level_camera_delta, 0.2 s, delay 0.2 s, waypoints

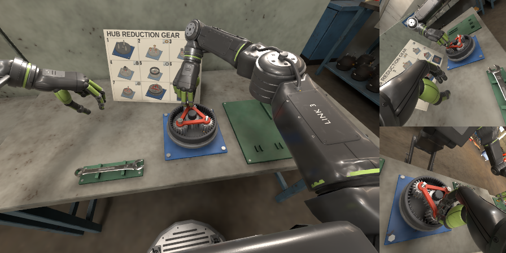R 4 381 438, 1 100 0, -36 1 -93, 10, tips 16 34 124, 24 58 125, 6 60 126, -10 40 63, -21 39 57. L -289 318 338, 16 98 8, -86 18 -48, 26, tips 15 -27 124, 23 -67 126, 6 -67 125, -10 -40 66, -21 -39 59. Base. Head -9 50. Camera 488, 0 77 64, 100 0 0

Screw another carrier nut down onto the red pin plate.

R502500500500597500490t500512497i499494498m500492497r500500495l500501497 L501500500500501499499t500500500i500500500m500500501r500500499l500500500 B500500501
